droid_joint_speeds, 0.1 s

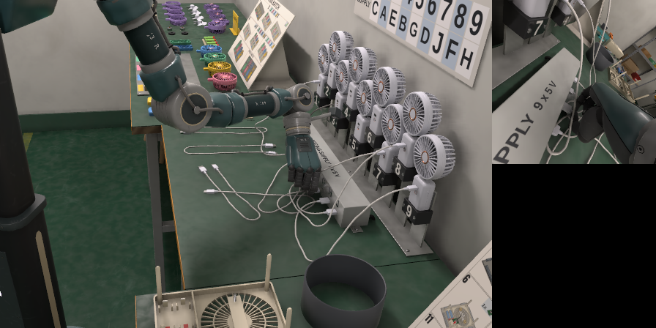R joints 9 19 35 64 -26 -102 115, 267 -547 815, -7 0 -100, -91 -42 6, 0, tips 17 42 107, 18 55 109, 7 45 62, -10 43 56, -22 42 51. Torso joints 879. Base. Camera -738 -602 1470, 85 17 -51, 22 -97 4

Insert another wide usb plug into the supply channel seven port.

[0.05, 0.04, 0.00, -0.09, 0.00, 0.02, -0.01, 1.00, 0.001, 0.009, -0.005, 0.000, 0.000, 0.000, 0.000, 0.000, 0.000, 0.000, 0.000, 0.000, 0.000, 0.000, 0.000, 0.000, 0.000, 0.000, 0.00]
